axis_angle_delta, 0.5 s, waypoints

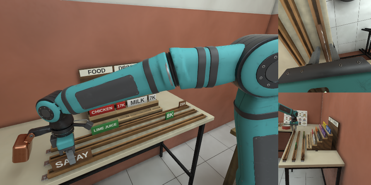R 281 657 34, 0 0 -100, -96 -29 0, 31. Base. Camera -137 458 463, 91 -15 -40, -17 -99 -2

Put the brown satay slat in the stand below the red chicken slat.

position: 0.1 0.0 1.4; rotation: -0.79 0.61 -0.01 0.1; gripper: 0.0
base: 0.0 0.0 0.0
